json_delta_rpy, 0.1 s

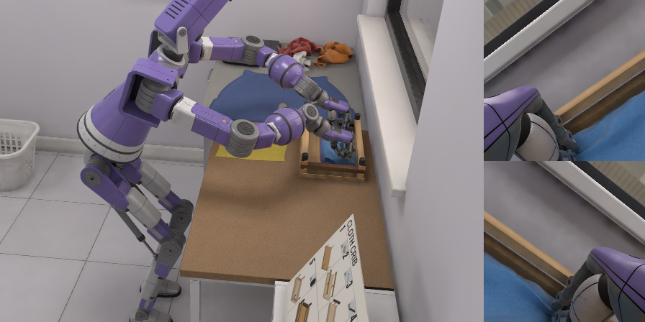R 723 -33 50, 29 -1 -96, 96 0 29, 0, tips 16 33 124, 23 45 124, 7 46 125, -10 43 56. L 721 169 51, 29 0 -96, -96 0 -29, 0, tips 15 -32 124, 22 -45 124, 7 -46 125, -10 -43 56. Base. Camera 502 -1955 1209, -7 84 -53, 99 10 3

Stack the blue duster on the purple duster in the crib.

{"right": {"position": {"x": -0.7, "y": -0.3, "z": 0.1}, "grip": 0.01, "thumb": {"thumb_x": 0.0, "thumb_y": -6.5, "thumb_z": 2.0}, "index": {"index_x": 1.0, "index_y": 7.6, "index_z": 1.5}, "middle": {"middle_x": 0.4, "middle_y": 8.1, "middle_z": 1.5}, "ring": {"ring_x": 0.0, "ring_y": -1.1, "ring_z": 2.7}}, "left": {"position": {"x": -0.7, "y": 0.3, "z": 0.0}, "grip": 0.02, "thumb": {"thumb_x": -1.0, "thumb_y": 5.5, "thumb_z": 1.5}, "index": {"index_x": 1.0, "index_y": -7.6, "index_z": 1.5}, "middle": {"middle_x": 0.8, "middle_y": -7.8, "middle_z": 0.9}, "ring": {"ring_x": 0.0, "ring_y": 0.1, "ring_z": 2.6}}}
